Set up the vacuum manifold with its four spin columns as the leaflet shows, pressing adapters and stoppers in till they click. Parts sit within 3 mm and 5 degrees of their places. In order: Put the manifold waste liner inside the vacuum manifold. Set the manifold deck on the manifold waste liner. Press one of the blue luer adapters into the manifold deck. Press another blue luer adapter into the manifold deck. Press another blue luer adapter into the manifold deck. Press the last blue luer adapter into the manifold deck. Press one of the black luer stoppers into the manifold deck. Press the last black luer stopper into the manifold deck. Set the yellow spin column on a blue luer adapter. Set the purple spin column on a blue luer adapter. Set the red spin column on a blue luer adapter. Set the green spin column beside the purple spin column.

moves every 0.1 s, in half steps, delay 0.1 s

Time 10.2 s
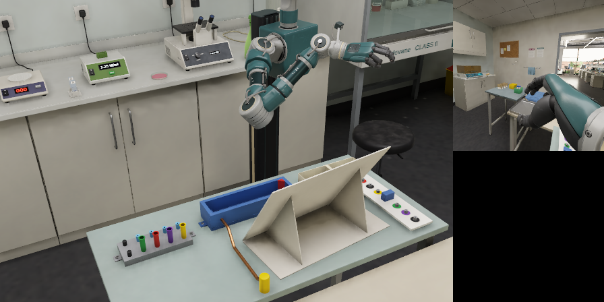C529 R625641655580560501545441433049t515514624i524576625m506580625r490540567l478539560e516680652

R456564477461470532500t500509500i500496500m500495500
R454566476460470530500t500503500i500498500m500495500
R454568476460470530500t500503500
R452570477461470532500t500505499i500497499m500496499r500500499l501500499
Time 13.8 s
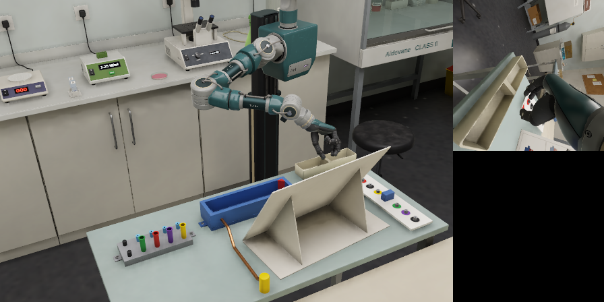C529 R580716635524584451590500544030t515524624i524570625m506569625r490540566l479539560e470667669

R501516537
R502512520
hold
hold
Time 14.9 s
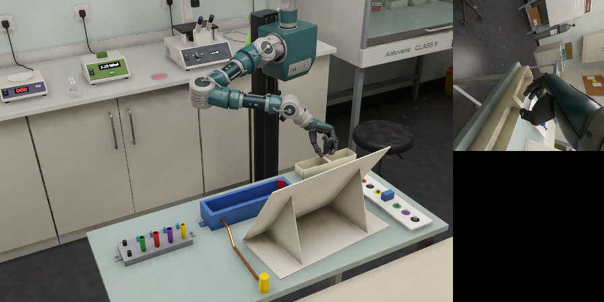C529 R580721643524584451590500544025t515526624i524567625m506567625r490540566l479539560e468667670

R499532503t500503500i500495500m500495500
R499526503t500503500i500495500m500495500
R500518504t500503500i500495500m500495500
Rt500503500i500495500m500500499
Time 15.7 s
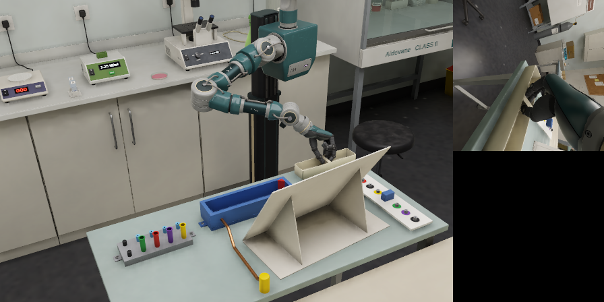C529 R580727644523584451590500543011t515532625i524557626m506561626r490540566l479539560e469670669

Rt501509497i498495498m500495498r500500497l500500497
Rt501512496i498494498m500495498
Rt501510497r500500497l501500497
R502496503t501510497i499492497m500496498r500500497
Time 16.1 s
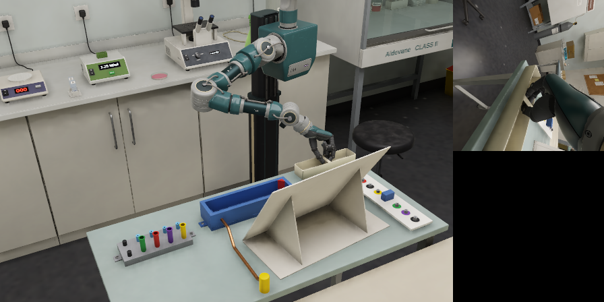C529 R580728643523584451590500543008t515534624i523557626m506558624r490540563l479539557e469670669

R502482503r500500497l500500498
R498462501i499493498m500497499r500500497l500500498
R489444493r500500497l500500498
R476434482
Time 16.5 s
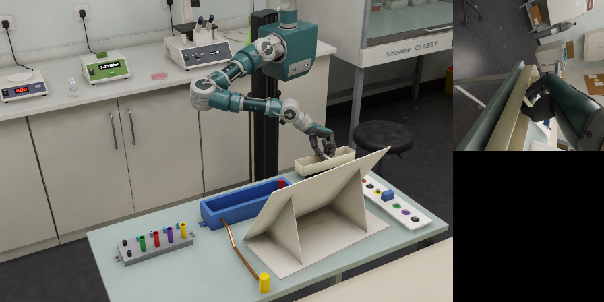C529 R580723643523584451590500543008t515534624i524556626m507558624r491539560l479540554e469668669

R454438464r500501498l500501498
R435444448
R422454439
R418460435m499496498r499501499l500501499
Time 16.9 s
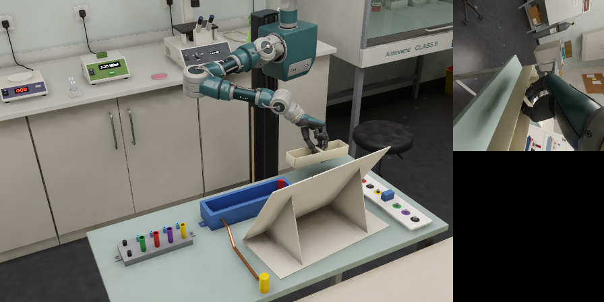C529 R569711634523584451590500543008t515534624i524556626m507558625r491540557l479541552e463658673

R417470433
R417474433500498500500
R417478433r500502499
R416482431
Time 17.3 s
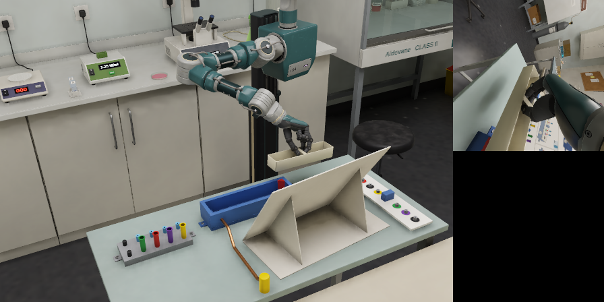C529 R549704617524584451590500544008t515534624i524556626m506558624r490541556l478541551e457646680

R416486431
R416488431
R416492431
R415496429
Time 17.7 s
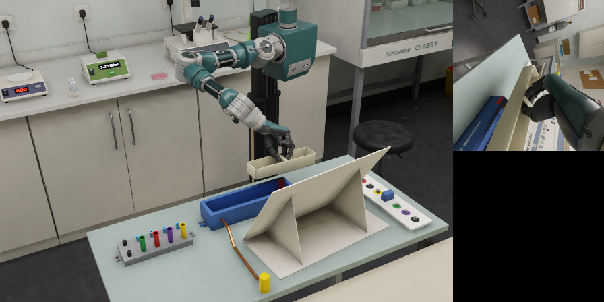C529 R533702604524584451590500544008t515534624i524556626m506558624r490543556l478541551e457646681

R415500429498500501500
R417504430
R425510435
R435516445498500501500
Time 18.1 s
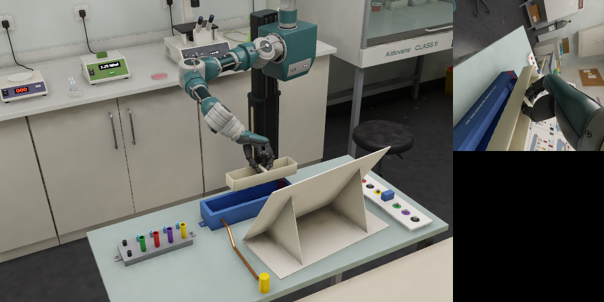C529 R516703588524584451590500544008t515534624i524556626m506558624r490543556l478541551e460652677

R455522463
R473524481
R489516493
hold
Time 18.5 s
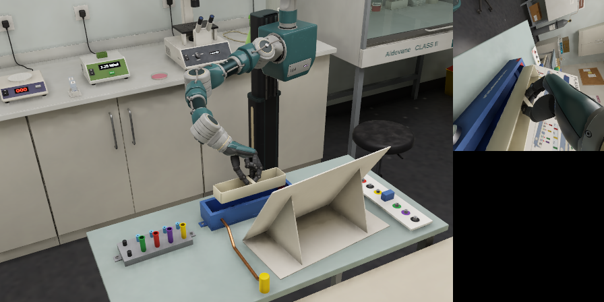C529 R507708581524584451590500544008t515534624i524556626m506558624r490543556l478541551e465659671

hold
R500496504
hold
hold
hold
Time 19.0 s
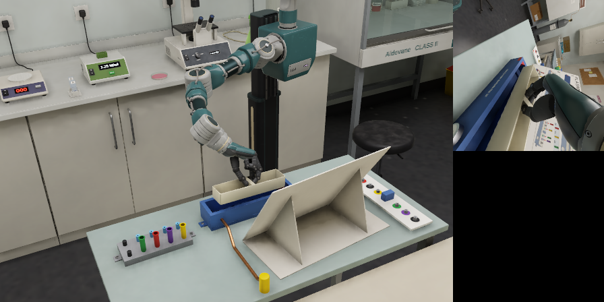C529 R507708580524584451590501544008t515534624i524556626m506558624r490543556l478541551e465659671

R500504507502504496500
R499510510506506494500
R497522511506506494500
R499532510504506495500
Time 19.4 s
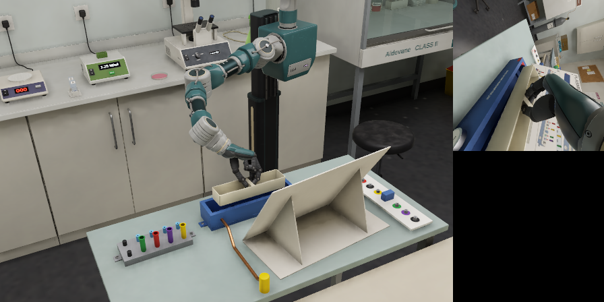C529 R507711581525585453591496541008t515534624i524556626m506558624r490543556l478541551e465660671

R500542507502504496500
R501546506
R500542504e512514488
R500532504
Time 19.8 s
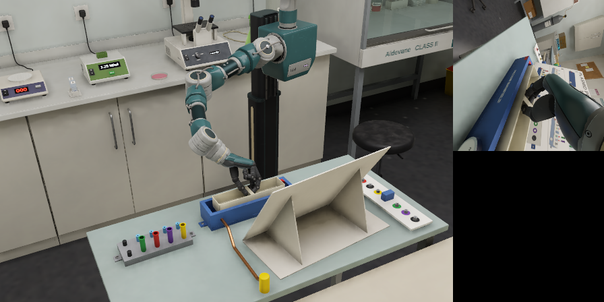C529 R507720582525585453592494540008t515534624i524556626m506558624r490543556l478541551e465662671

R501522502
R503520505
R502510503
R500502504
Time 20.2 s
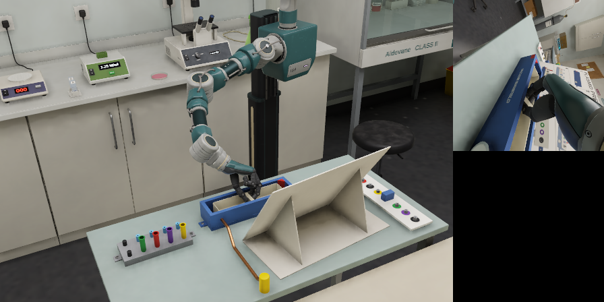C529 R507725582525585453592494540008t515534624i524556626m506558624r490543556l478541551e467663670

Rt503510497i498492497
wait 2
R499498503t501505499i499496499m500498500
R499496503t499500500i501500500m500500501
R499494503t500499500i500501500m500501500
R500490504t500499500i500502500m500502499
R500476504t500498500i499502500m500502499
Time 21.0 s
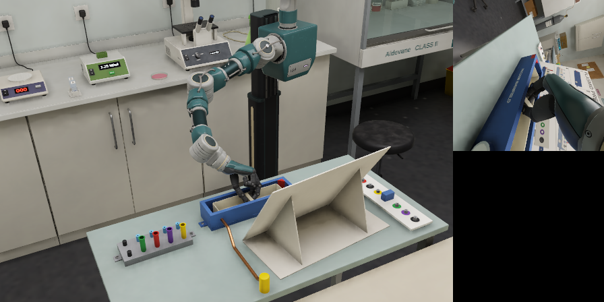C529 R507725582525585453592495540010t515533624i524557626m506559625r490543556l478541551e467663670

R502458503t500497500i500503500m500503500
R502442503t500492500i500511500m500509501r500500503l500500502
R502432503t500490500i500513500m500511501r500499504l500499503
R500426504t500493500i500510499r500498507l501498506
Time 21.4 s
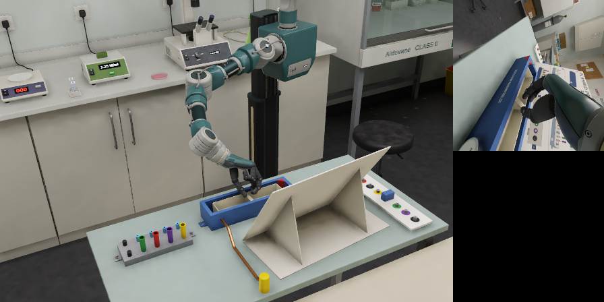C529 R507716582525585453592495540024t515527624i524565626m506566625r490542558l478541552e465659672

R500426504
R500438504r500500503l500500503
R500454504r500500502l500500502
R502476503r500500502
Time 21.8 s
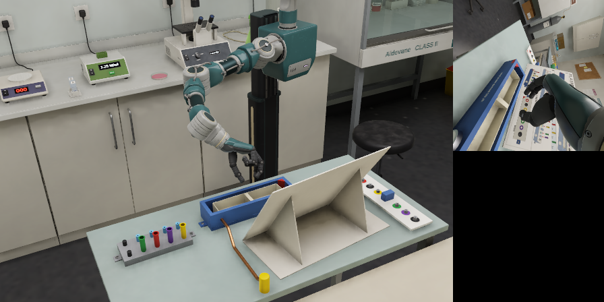C529 R506702582525585453592494540035t514522624i524572625m506572625r490541564l478540558e464657673

hold
Rr500500501l500500501
hold
R500496504
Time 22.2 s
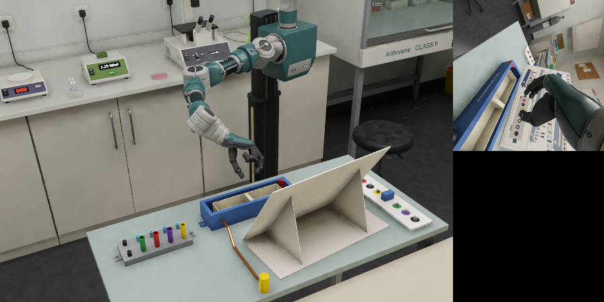C529 R507700582525585453592494540035t514522624i524572625m506572625r490541565l478539559e464657672

R500488504e502492496
R500472504e502476496
R500456504e502466496
R500452504e504468495
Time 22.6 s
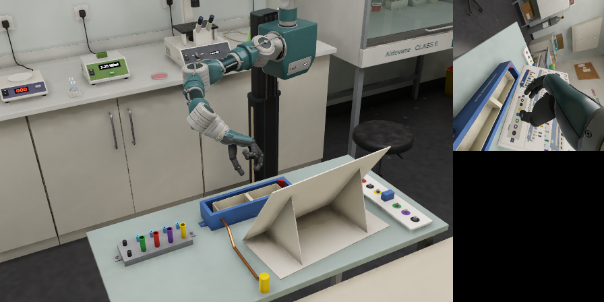C529 R506696582525585453592494540035t514522624i524572625m506572625r490541566l478539559e464654673

R502460503e504472495
R502468503e507474496
R502468503e504472495
R500468504e504470495
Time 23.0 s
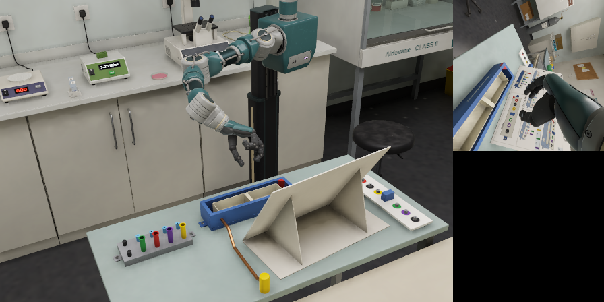C529 R507688582525585453592494540035t514522624i524572625m506572625r490541566l478539559e464645673

R500476504e504472495
hold
hold
hold
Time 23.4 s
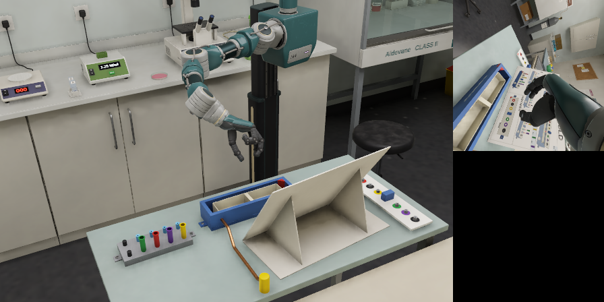C529 R507685582525585453592494540035t514522624i524572625m506572625r490541566l478539559e464641673

hold
R501494506t501499500m500501500
R506484522500506500500i500501500
R515476542504516500500t500499500
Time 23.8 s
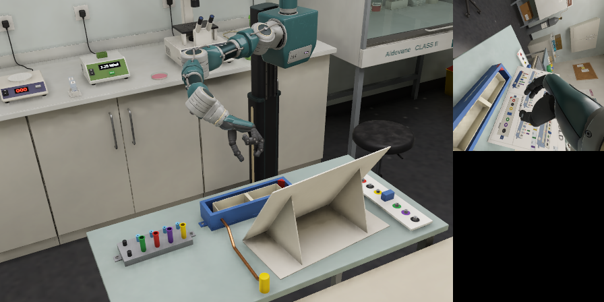C529 R507685582525585453592494539036t515521624i524572625m506572625r490541566l478539559e464641673

R542472552510532497500e462446550
R573476550514546496500e472448539
R598486540515552498500
R609494529514552496500
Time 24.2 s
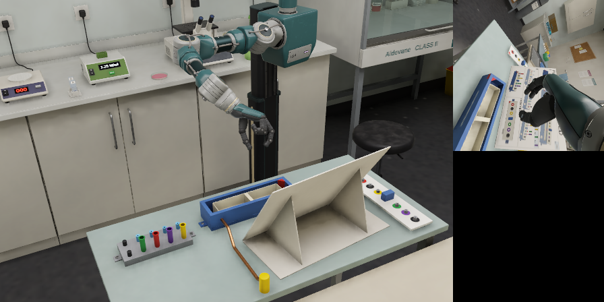C529 R519680593512589455599491509037t515521624i524573625m506573626r490541566l478539559e456630682

R611498519513548495500
R609500515513546495500
R607504512513544495500
R607506509511544496500
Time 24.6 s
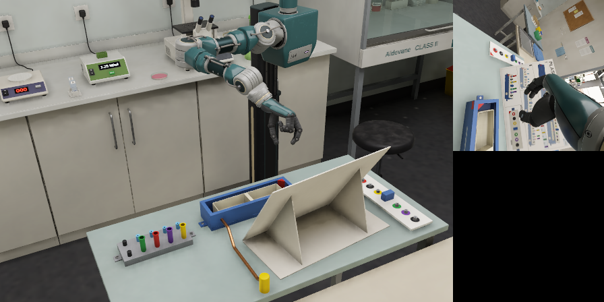C529 R541680596501593462596489476037t515521624i524573625m506573626r490541566l478539559e460636677

R609510504511546496500
R609512501511546496500
R611516500510546497500
R610518498511544498500
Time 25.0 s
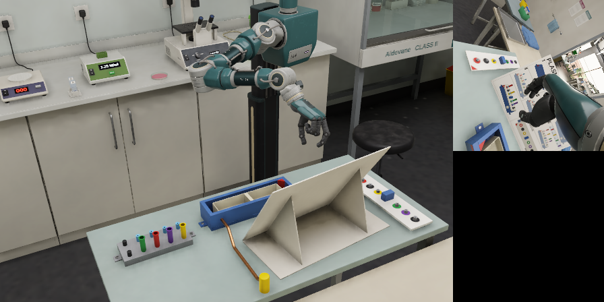C529 R564683597494596472583489446037t515521624i524573625m506573626r490541566l478539559e476655664

R609522496511542498500e619556446
R607526493511540498500
R605532490510538497500
R604538488510536497500
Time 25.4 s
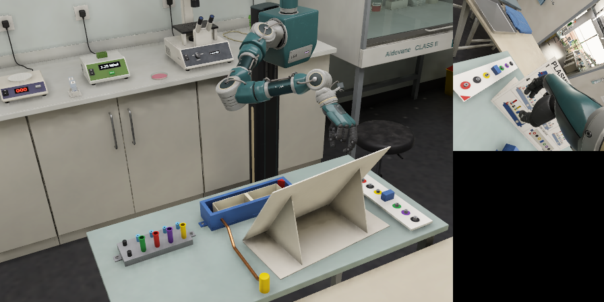C529 R586689596489598483564494423037t515521624i524573625m506573626r490541566l478539559e502665655

R600544485509534499500
R597548483507532500500
R591556477506524499500
R583564472503516498500
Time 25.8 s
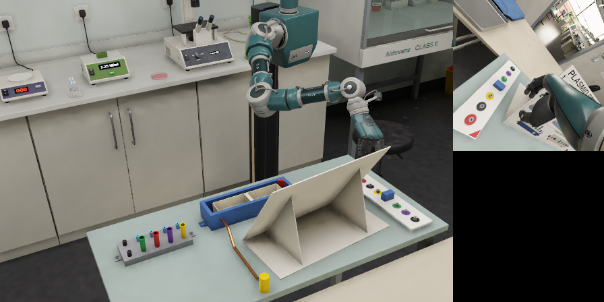C529 R605697593488599491547498412037t515521624i524573625m506573626r490541566l478539559e522669653

R568568470502510499500
R553568471
R533558474
R518546480
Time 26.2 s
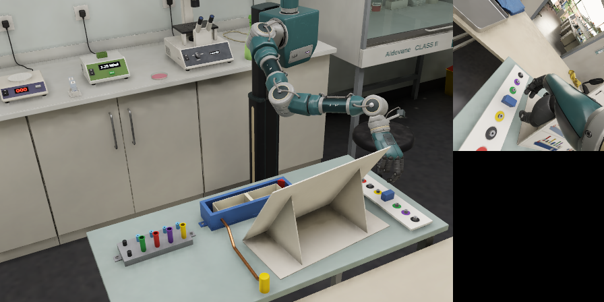C529 R619712586487599494541500409037t515521624i524573625m506573626r490541566l478539559e544671656

R507528489
R501512497
hold
hold
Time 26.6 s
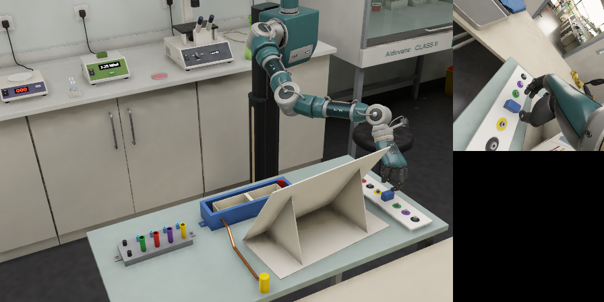C529 R621716584488599494542500409037t515521624i524573625m506573626r490541566l478539559e546671657

hold
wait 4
R498498504
hold
R499498503
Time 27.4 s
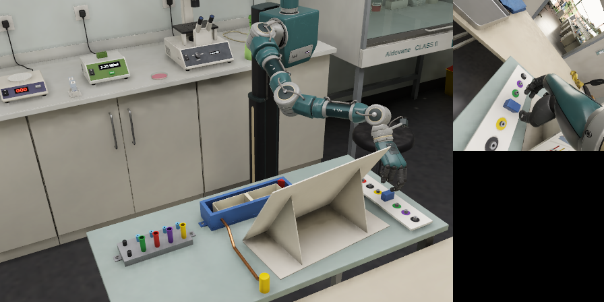C529 R620716584488599494542499409037t515521624i524573625m506573626r490541566l478539559e546671657

hold
hold
R504516511501498497500t500501500m500498500
R507536519t500505500i500496500m500495500
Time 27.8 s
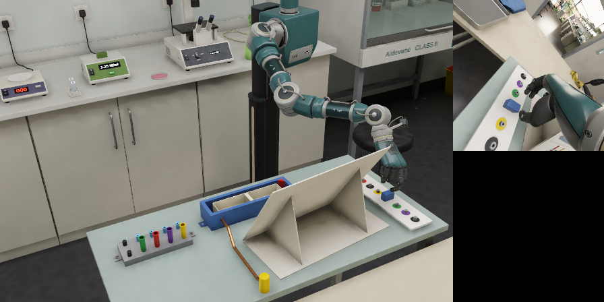C529 R620717585488599494542499409037t515521624i524573625m506572625r490541566l478539559e546672657

R506546518501498497500m500495500
R506540510t500504500i500496500m500495500
R501530506t500504500i500496500m500495500
R500520504t500504500i500496500m500495500
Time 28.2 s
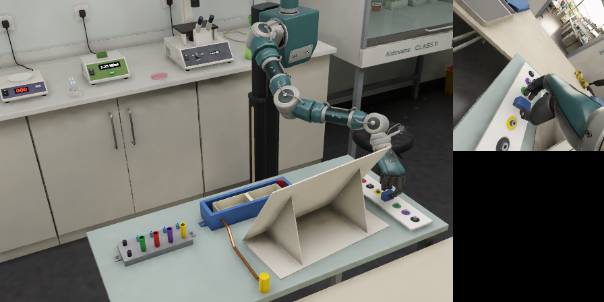C529 R622725587490599494543499410027t515526624i524569625m506566626r490541566l478539559e546675659

R499510503t500504500i500496500m500495500
Rt500504500i500496500m500499499
R500500504t500499500i500496500
Ri500496501
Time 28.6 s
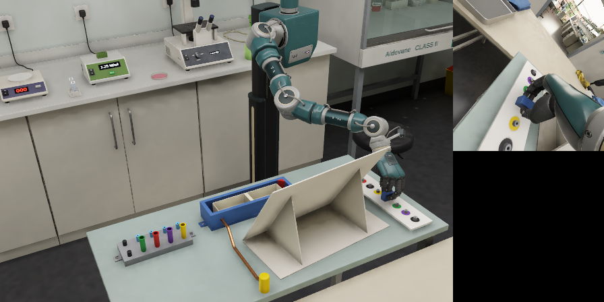C529 R621727587490599494543499410020t515529625i524564625m506564625r490541566l478539559e546676660

Rt500504499i500499500m500498500
Rt501511498i499497499m500495499r500500499l501500499
Rt501517495i499494497m500492497r500500497l501500497
Rt502517495i499492497m500492497
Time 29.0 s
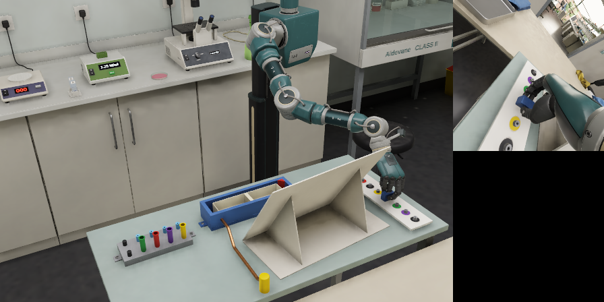C529 R621728587490599494543499410018t515530624i524563625m506563625r490541564l479539558e546676660

R499494503t502517495m500491496r500500497l501500497
R499480503r500500497e499486494
R500464507l500500498
R494458529t501517495r500500497l500500498
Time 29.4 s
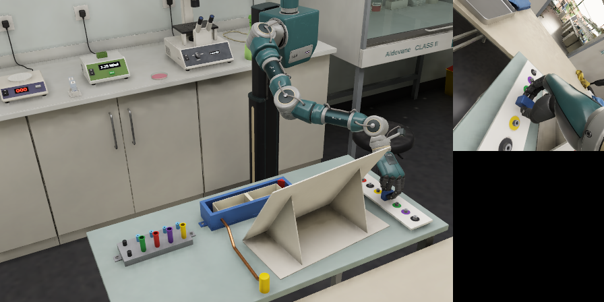C529 R621726587489599494543499410017t515530624i524563625m507563625r490541561l479540555e546676659

R486466559
R476472586r500501497l500501498
R471470598
R466470604
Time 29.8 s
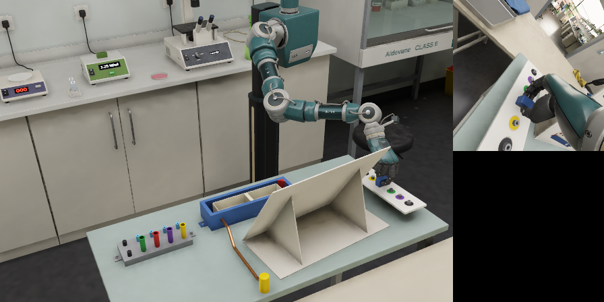C529 R618719599490599494543499410017t515531624i524563625m507563625r490541558l479540553e537678658

R463468603r499501499l500501499e439512503
R455470601e439506503
R446470594e438504504
R437468586r500501499l500501499e434500506
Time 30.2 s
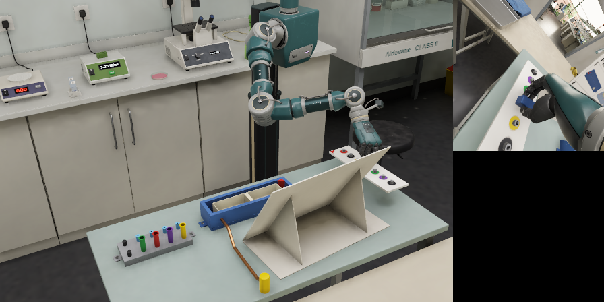C529 R607713622490599493543498410017t515531624i524563625m507563625r490542557l478541552e519682659

R428468579e430494506
R418468566
R407470552
R399472529501510502500
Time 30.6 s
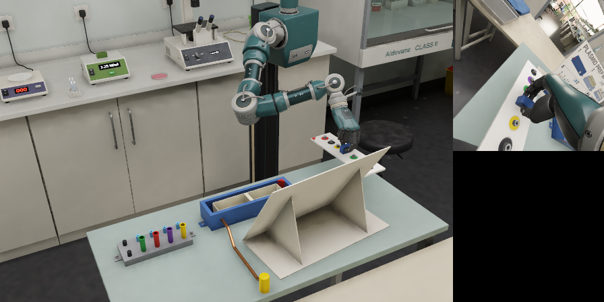C529 R590707635491599493543498410017t515531624i524563625m507563625r490543556l478542551e503679661

R393476511501520502500
R395480492501532502500
R396482477503538501500
R398486465503544501500
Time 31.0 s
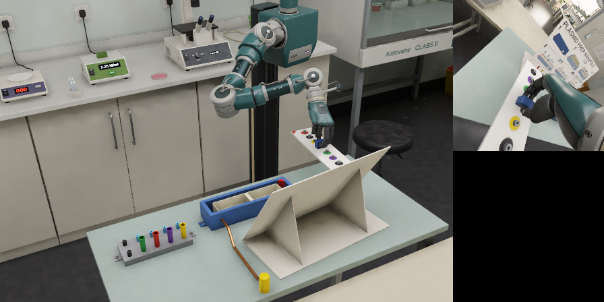C529 R571704635489599496528499404017t515531624i524562625m507563625r490543556l478542551e489674664

R399488455501546502500e442450515
R404492447501548502500e453454514
R408494442501550502500e463462512
R413496438501552502500e475472508
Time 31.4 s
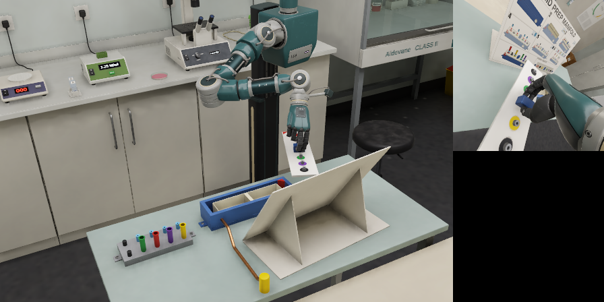C529 R548703623489599502490501401017t515531624i524563625m507563625r490543556l478542551e475663668

R415498434499552503500
R416500431499552503500
R418502427500552500500
R420504426500554500500
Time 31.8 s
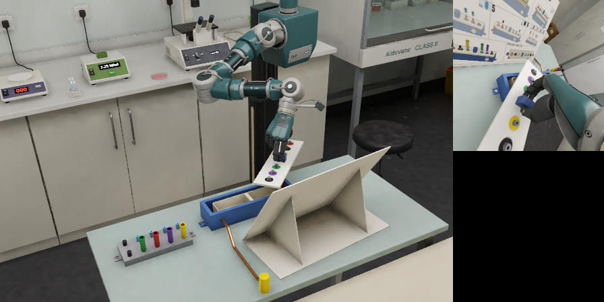C529 R532703610490599506458501409017t515531624i524562625m507563625r490543556l478542551e473661668

R423506424498554501500
R428510424499556503500
R433514425501554502500
R443516434500550500500i499493498m499490496
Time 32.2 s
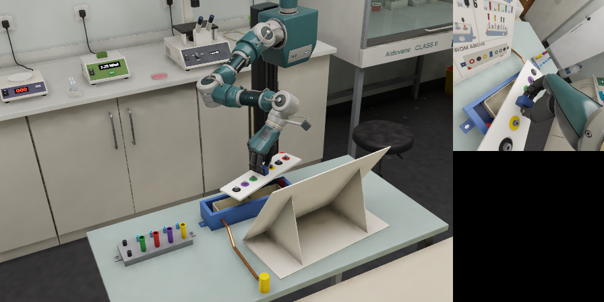C529 R515706592494599512423503436017t515531624i524563625m507563625r490543556l478542551e481665664

R452518445498544501500
R466520462499530503500
R480520477499518503500
R492512491
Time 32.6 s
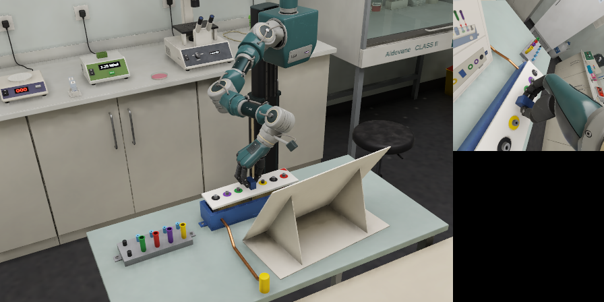C529 R508711583497599514411503455017t516530624i524563625m506562625r490543556l478542551e488667661

hold
hold
hold
hold
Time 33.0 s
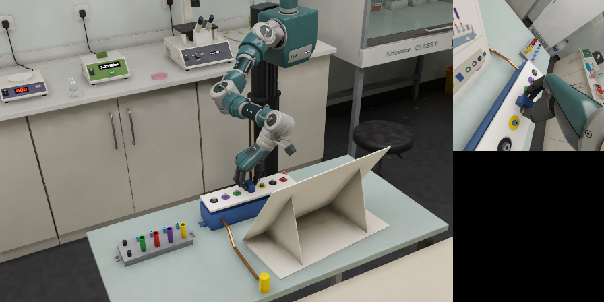C529 R507712582496599513410502457017t516530624i524563625m506562625r490543556l478542551e490668660

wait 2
R498496501498498501500
R497498499
R497502502500498500500
R499506503
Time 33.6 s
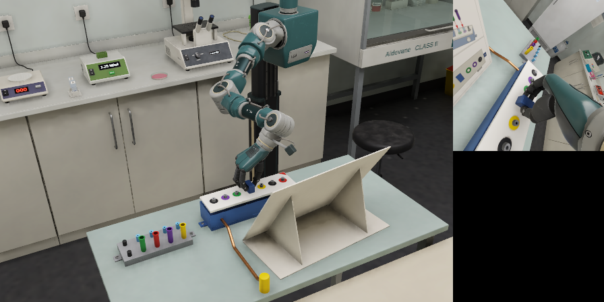C529 R507712581496599512410501456017t516530624i524563625m506562625r490543556l478542551e490668660

R500508504
R502508503
R502504503
R499500503
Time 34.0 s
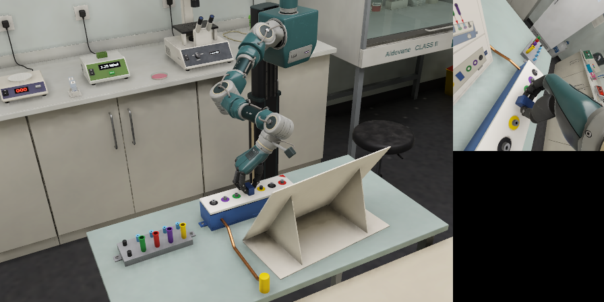C529 R507714581496599513410502456017t516530624i524563625m506562625r490543556l478542551e490669661

hold
Ri499494498
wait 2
Rt500509498i499497500m500495498
Rt499500500i500500501m500499500
R500494504t500499500i500501500m500501500
R500490504t500499500i500502500m500502500
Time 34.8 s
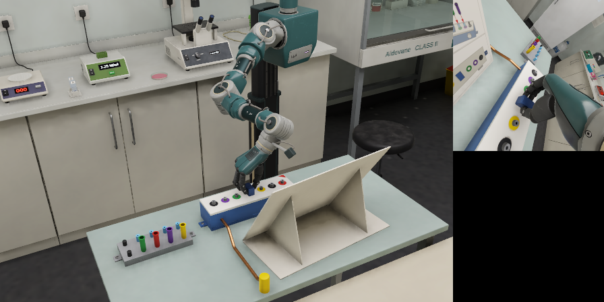C529 R506714581496599513410502456019t515529625i524563626m506563625r490543556l478542551e490669661

R500476504t500499499i500502499m500502499
R500458504t500498500i500503500m500503500
R500442504t500493500i500507500m500507500r500500503l501498502e496476493
R500432504m500507500r500499504l500499502e497470490
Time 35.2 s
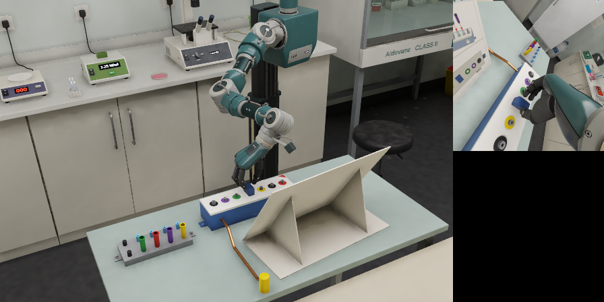C529 R506709581496599513410502456025t515527624i524566625m506566625r490543556l478542551e490667660

R499426503t500496500r500498507l500499504
R500426504l500499503
R500438504r500501503l501498504
R500454504r500500502l501499503
